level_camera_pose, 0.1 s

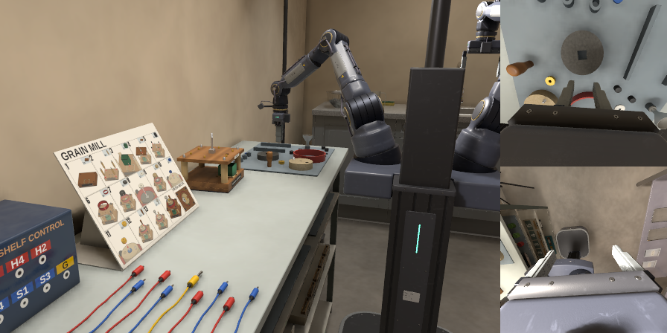R 879 75 1611, 0 100 0, 94 0 -35, 110. L 132 373 1829, -1 100 0, 26 0 97, 36. Base. Camera 474, 0 27 96, 100 0 0
R720519653500600500594500465110 L533593707499600500526500597036 B500500500

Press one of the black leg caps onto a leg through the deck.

L541597718499600500526500597036
